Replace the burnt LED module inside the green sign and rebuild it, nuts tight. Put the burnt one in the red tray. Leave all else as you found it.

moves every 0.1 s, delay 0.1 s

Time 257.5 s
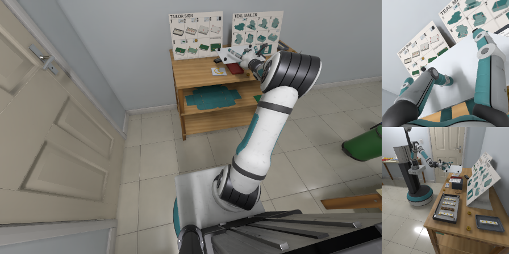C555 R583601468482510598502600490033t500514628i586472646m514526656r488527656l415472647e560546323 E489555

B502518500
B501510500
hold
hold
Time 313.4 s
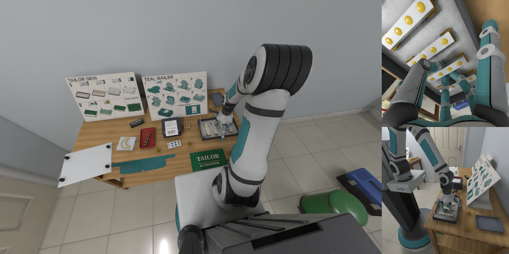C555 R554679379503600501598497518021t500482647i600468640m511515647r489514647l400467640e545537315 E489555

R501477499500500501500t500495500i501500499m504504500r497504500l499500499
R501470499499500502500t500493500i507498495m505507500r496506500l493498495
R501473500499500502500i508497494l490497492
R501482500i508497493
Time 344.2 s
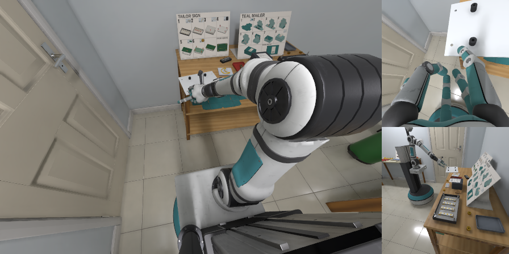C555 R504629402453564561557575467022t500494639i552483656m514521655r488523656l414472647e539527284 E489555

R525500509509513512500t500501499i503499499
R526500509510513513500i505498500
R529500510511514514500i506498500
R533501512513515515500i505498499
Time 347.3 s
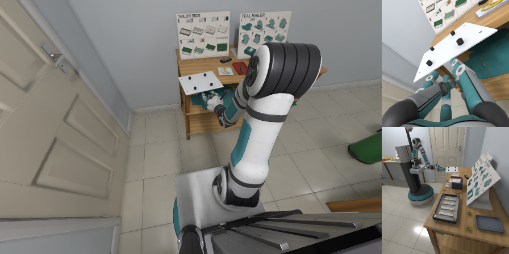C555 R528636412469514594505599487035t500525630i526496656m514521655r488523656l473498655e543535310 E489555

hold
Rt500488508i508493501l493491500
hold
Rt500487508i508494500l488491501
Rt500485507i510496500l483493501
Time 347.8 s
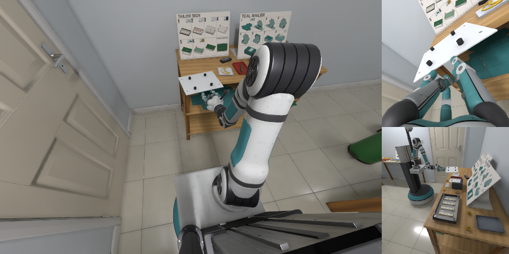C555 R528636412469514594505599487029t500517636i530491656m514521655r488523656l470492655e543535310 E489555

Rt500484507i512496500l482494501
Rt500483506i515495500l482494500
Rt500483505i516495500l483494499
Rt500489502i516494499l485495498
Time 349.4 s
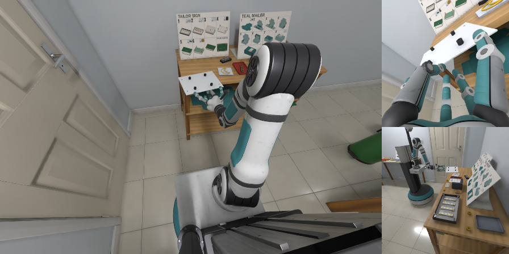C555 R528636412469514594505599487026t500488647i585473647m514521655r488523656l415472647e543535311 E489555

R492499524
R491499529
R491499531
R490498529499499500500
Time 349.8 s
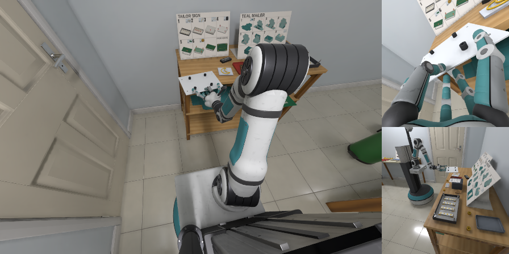C555 R524636423469514594504599487026t500488646i585473647m514521655r488523656l414472647e541538317 E489555

R491497526498500500500
R493497522498500499500
R495495515497500499500
R498493509496500499500
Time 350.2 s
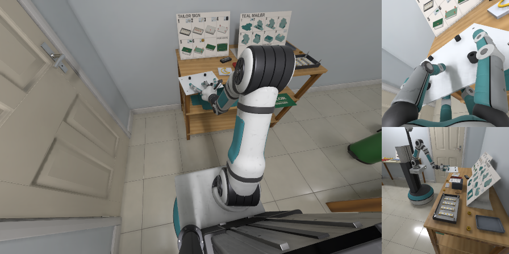C555 R520636434469517593505599484026t500488646i585473647m514521655r488523656l414472647e540540319 E489555

R499491504495500498500
R500491501495500498500
R500491500496500499500
R500492500496500499500
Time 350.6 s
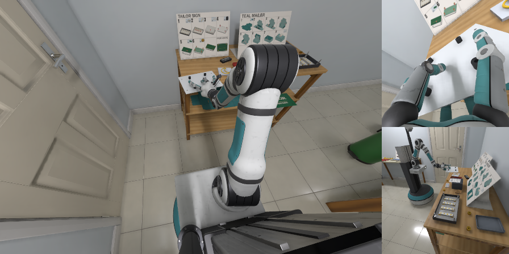C555 R520633436469524592507597477026t500488646i585473647m514521655r488523656l414472647e539537315 E489555

R501495500497500499500
hold
hold
hold
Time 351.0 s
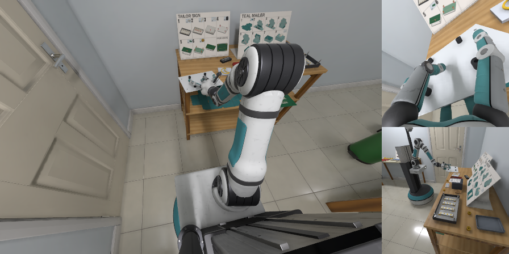C555 R520632436469527591508596474026t500488646i585473647m514521656r488523656l414472647e539537314 E489555

Rt500521488
hold
hold
hold
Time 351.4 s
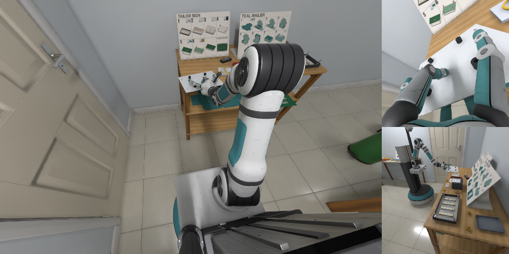C555 R520632436469527591508596474021t500504638i585473647m514521656r488523656l414472647e539537314 E489555

R500499499t500503497
Rt500503498
Rt500503499
Rt500502500
Rt500502501
Rt500501501
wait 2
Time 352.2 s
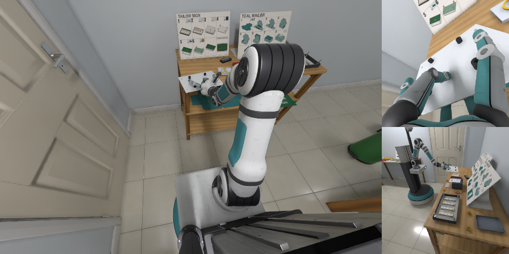C555 R520632436469527591508596474024t500507638i585473647m514522656r488523656l414472647e539537314 E489555

Rt500509487
Rt500510486
R501499499499500499500t500509488
Rt500507492
Rt500506494m500497500r500498500
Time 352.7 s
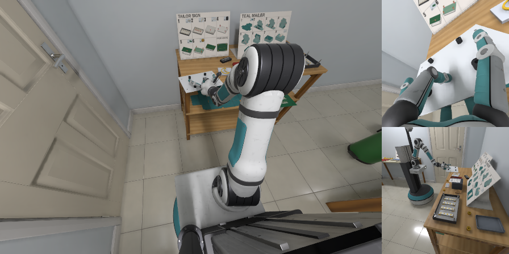C555 R520632436470527591508596474026t500509633i585473647m514523656r488524656l414472647e539537314 E489555

R501499499499500500500
Rt500506495m499496499
hold
hold
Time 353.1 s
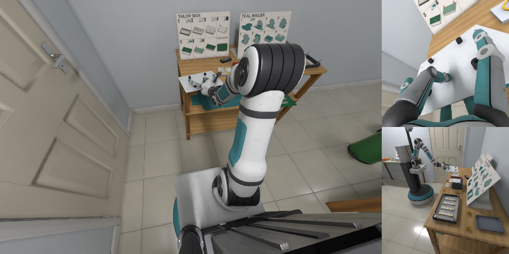C555 R520631436469527591508596474026t500508634i585473647m515522656r487524656l414472647e539536314 E489555

R501499499501500500500
R501498498503500501500
R501498498504500502500
R501497498506500502500
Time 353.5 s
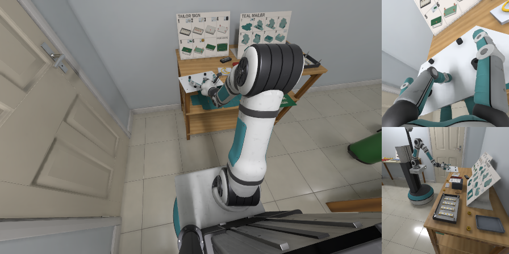C555 R520631436469523592507597478026t500509633i585473647m514522656r488524656l414472647e539537314 E489555

R501495498506500502500m499496499
R501494498506500502500t500504496m499494499
R501493498506500502500
R501494498505500502500
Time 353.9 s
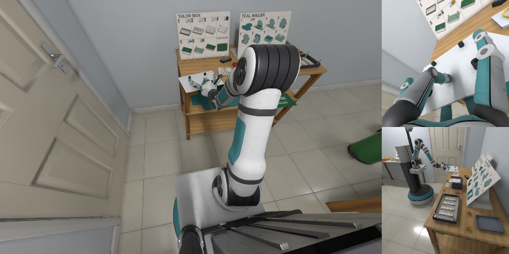C555 R520630435469515594504599486029t500510633i585473647m514525656r488526656l414472647e539538316 E489555

R501495499504500501500
hold
hold
R501499499
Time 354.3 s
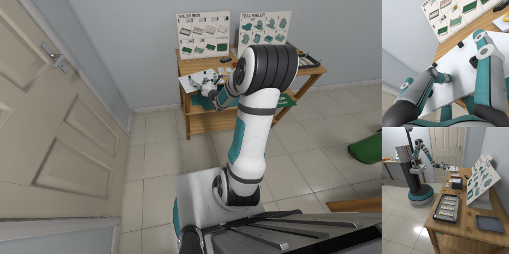C555 R520628435469511594503599490030t500510633i585473647m514525656r488527656l414472647e540539317 E489555

hold
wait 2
Rt500514481
Rt500515480
Rt500513483r500494499
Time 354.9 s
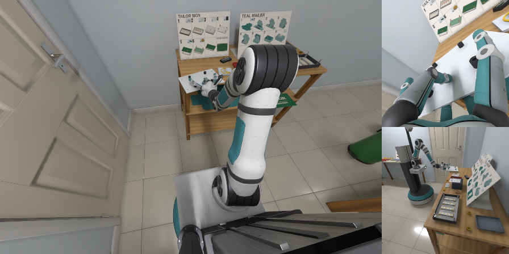C555 R520629435469511594503599490033t500513629i585473647m514526656r488528656l414472647e540539317 E489555

Rt500509489m499488498r501492499
Rt500508490
Rt500507491m498487497
Rt500507491
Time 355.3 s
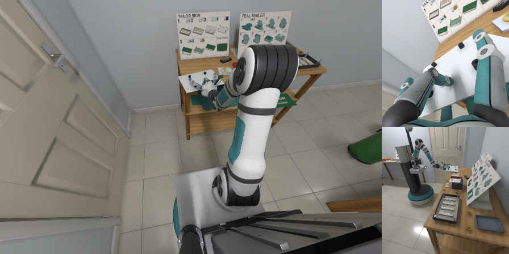C555 R520629435469511594503599490036t500514627i585473647m514528657r487529657l414472647e540539317 E489555

hold
hold
hold
hold
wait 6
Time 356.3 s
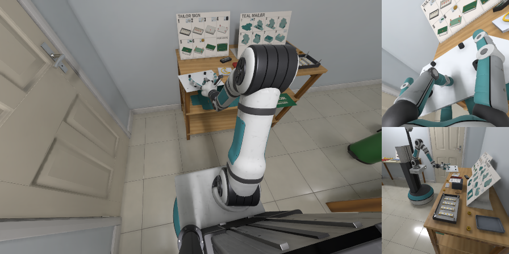C555 R520629435469511594503599490035t500514627i585473647m514528656r487528657l414472647e540539317 E489555

hold
R500495499501500500500
R500491499502500500500
R500486498504500500500
R500482498504500499500
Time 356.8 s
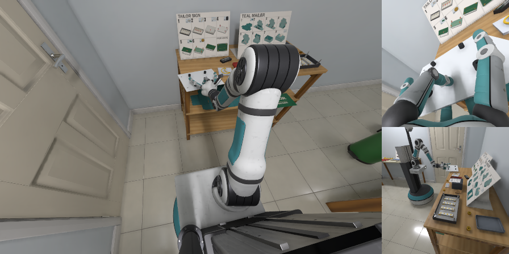C555 R520626435469508595504600492035t500514627i585473647m514528656r487528657l414472647e540538316 E489555

R500484499504500499500
R501489499
R505493500
R511494501
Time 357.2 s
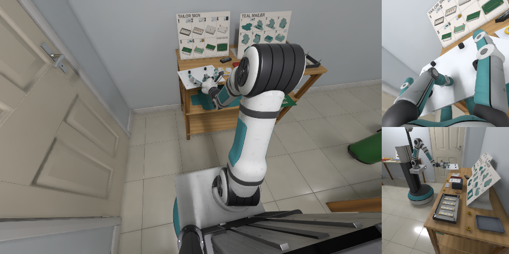C555 R521621435469506595505600495035t500514627i585473647m514528656r487528657l414472647e540536313 E489555

R520494503501501500500
R530493505
R540491506500502500500
R549489508500503500500
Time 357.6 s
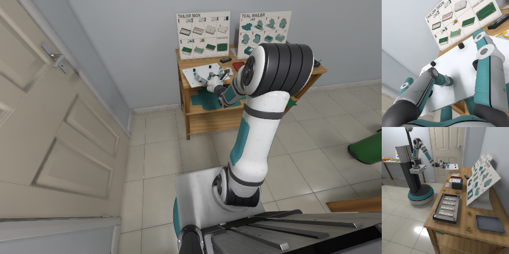C555 R530619437470506595505600496035t500514627i585473647m514528656r487528657l414472647e542536313 E489555

R555486509501503500500
R557486509500503500500
R558486510500503501500
R558486510501503500500
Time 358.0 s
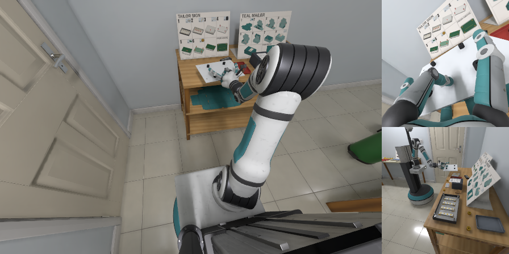C555 R554614441474506596505600495035t500514627i585473647m514528656r487528657l414472647e550536312 E489555

R558486510501503500500
R558486509500503500500
R558486509500503500500
R558486509501503500500
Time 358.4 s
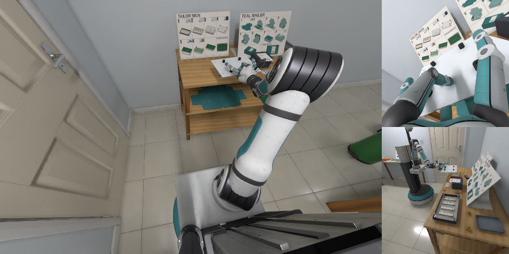C555 R582608446478507597504600494035t500514627i585473647m514528656r487528657l414472647e560540314 E489555

R558485510501503500500
R558485510501503500500
R557486509501504500500
R556486509
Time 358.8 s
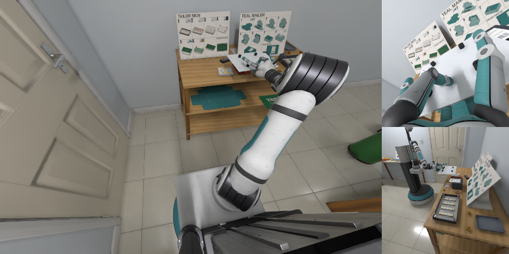C555 R608602451482506598504600495035t500514627i585473647m514528656r487528657l414472647e570545317 E489555

R554486509501503500500
R551487508501503500500
R542489506501503500500
R533491504
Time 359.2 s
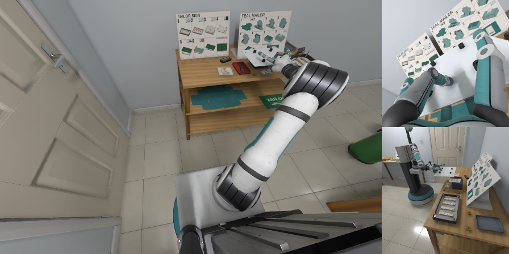C555 R630598454485506599504600495035t500514627i585473647m514528656r487528657l414472647e579553321 E489555

R521493503501502500500
R513494501
R505496500
hold
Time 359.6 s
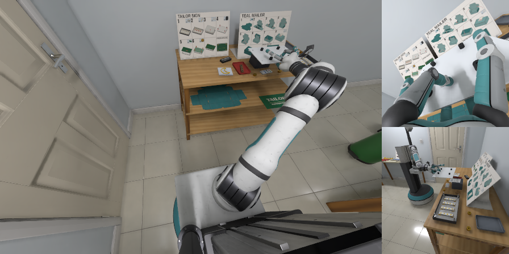C555 R637596456486506599504600495035t500514627i585473647m514528656r487528657l414472647e582556322 E489555

hold
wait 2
R498497499
hold
R498497499
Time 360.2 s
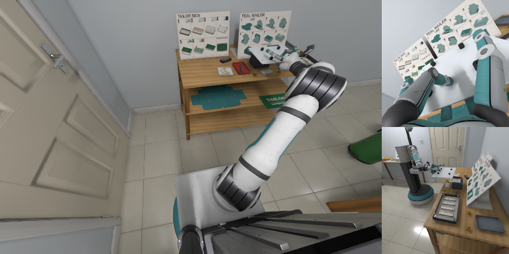C555 R637596456487506599504600495035t500514627i585473647m514528656r487528657l414472647e582556322 E489555

hold
hold
hold
B501498500
B503491500
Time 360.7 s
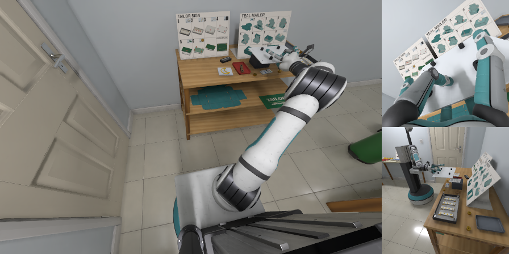C555 R637596456487506599504600495035t500514627i585473647m514528656r487528657l414472647e582556322 E489555

B506482500
B510472500
B513463500
B516455500
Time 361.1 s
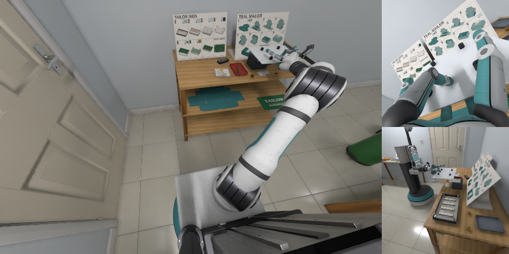C555 R637596456487506599504600495035t500514627i585473647m514528656r487528657l414472647e583556322 E489555

B518449500
B520443500
B522439499
B523437499
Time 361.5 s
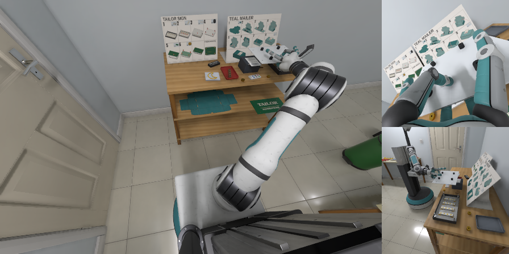C555 R637596456487506599504600495035t500514627i585473647m514528656r487528657l414472647e582556322 E489555

B523437500
B522437500
B521438500
B520442500
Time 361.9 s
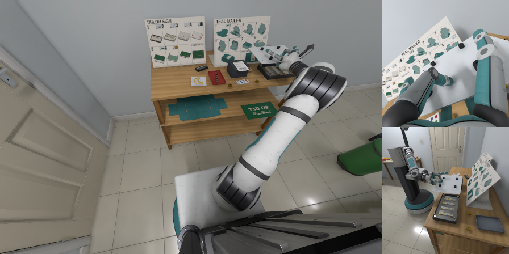C555 R636596456487506599504600495035t500514627i585473647m514528656r487528657l414472647e582556322 E489555

B519447500
B517454499
B514461500
B511469500
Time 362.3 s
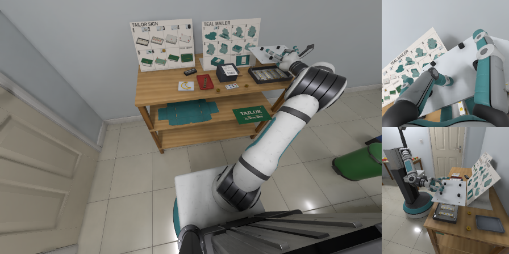C555 R636596456487506599504600495035t500514627i585473647m514528656r487528657l414472647e579555320 E489555

B507478500
R499498498 B504488500
hold
hold
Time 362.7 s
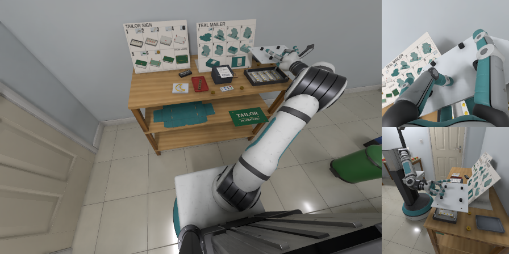C555 R636596455487506599504600495035t500514627i585473647m514528656r487528657l414472647e581555321 E489555

hold
hold
R500503499
R499508499
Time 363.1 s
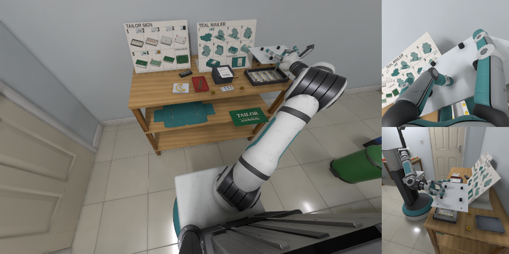C555 R636596456487506599504600495035t500514627i585473647m514528656r487528657l414472647e582556322 E489555

R498516499
R498521498
R498518498
R499511499
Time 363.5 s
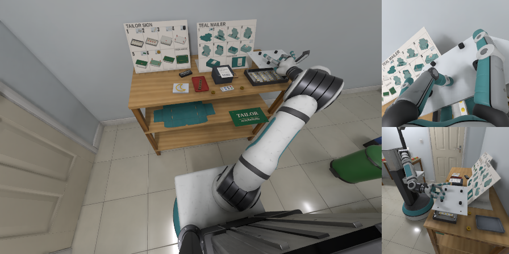C555 R636605455487506599504600495035t500514627i585473647m514528656r487528657l414472647e583558323 E489555

R499504499
hold
hold
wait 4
R499500496
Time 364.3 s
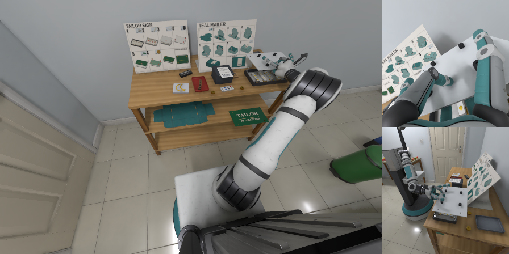C555 R636606455487506599504600495035t500514627i585473647m514528656r487528657l414472647e584559324 E489555

R499504493500500499500
R500509488
R500513484500499499500
R501514483
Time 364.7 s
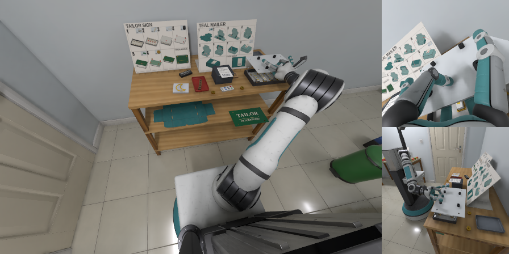C555 R636611451486506599505600494035t500514627i585473647m514528656r487528657l414472647e584558323 E489555

R500512485
R499511490500500499500
R499509495
R499507498
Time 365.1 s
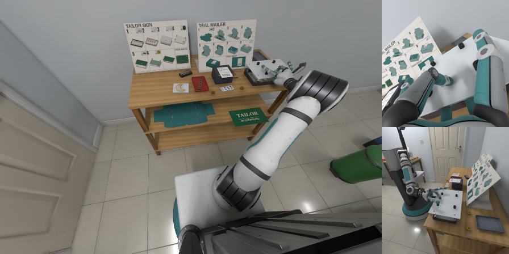C555 R636616447486507599506600494035t500514627i585473647m514528656r487528657l414472647e585558322 E489555

R500504499
hold
hold
R499499500
R498499500
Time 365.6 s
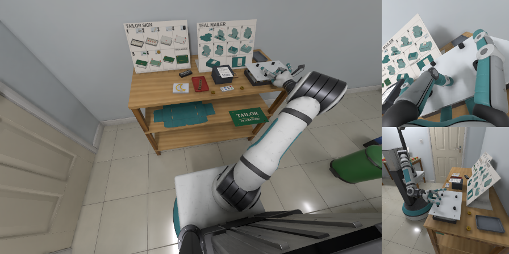C555 R636618447486507599506600494035t500514627i585473647m514528656r487528657l414472647e586559322 E489555

R498499499
R498498497
R499498497
R500499497
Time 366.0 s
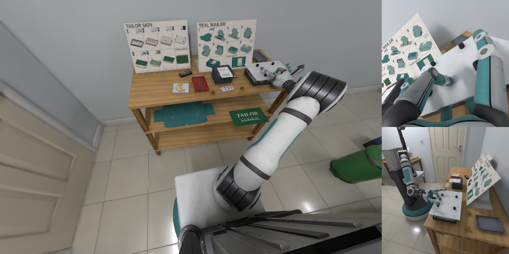C555 R636618447486507599506600494035t500514627i585473647m514528656r487528657l414472647e586559322 E489555

R501499498
R501499499
R501499500
hold
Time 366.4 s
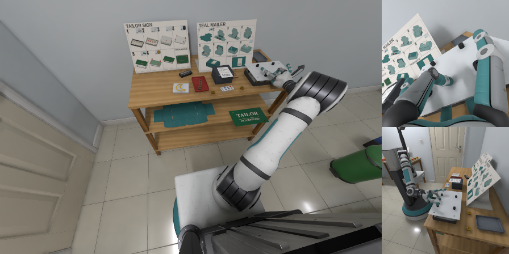C555 R636618447486507599506600494034t500514627i585473647m514528656r487527657l414472647e586559322 E489555

R500500501
R499499501
R497498500
R497498498
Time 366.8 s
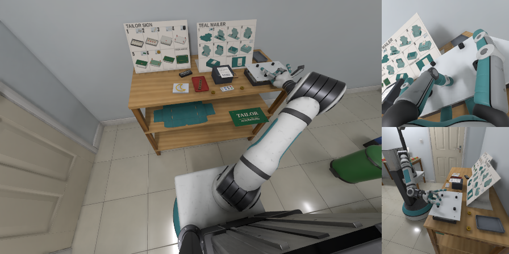C555 R637619447486507599506600494034t500514627i585473647m514528656r487527657l414472647e586560323 E489555

R498499498
R499499498
R499499497500500500500
R499499497
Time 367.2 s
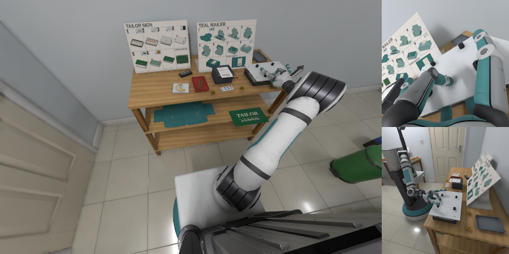C555 R636620447486507599506600494034t500514627i585473647m514528656r487527657l414472647e586559323 E489555

R500499498
R500500498
R500500499
hold
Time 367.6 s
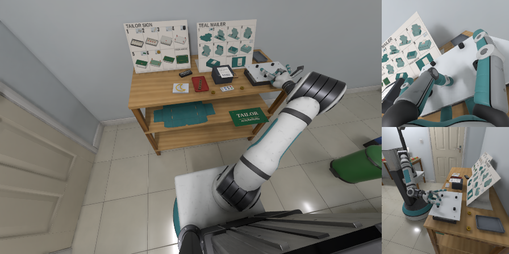C555 R636620447486507599506600493034t500514627i585473647m514528656r487527657l414472647e586560323 E489555

R499499499500500500500
R499499499
R499499499499500500500
R499499499498500500500
R499500500497500499500
